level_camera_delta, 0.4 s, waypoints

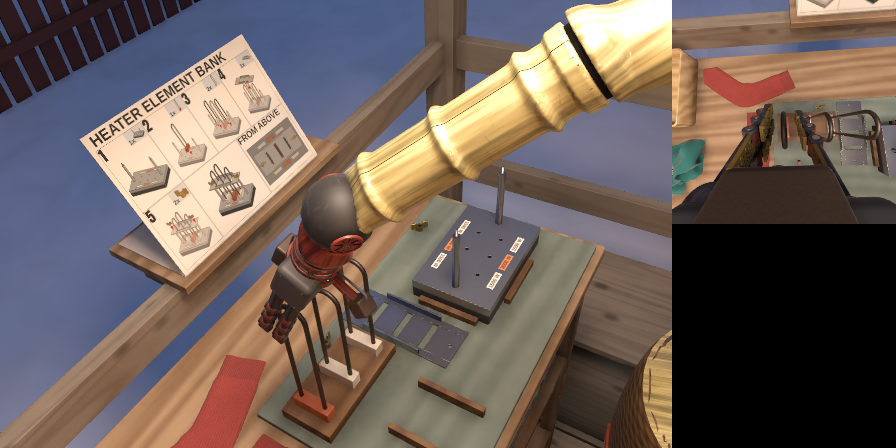R -153 667 567, -38 89 26, 57 1 82, 34. Camera 936, -8 66 75, 99 12 0

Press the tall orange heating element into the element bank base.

R500500500500500500466
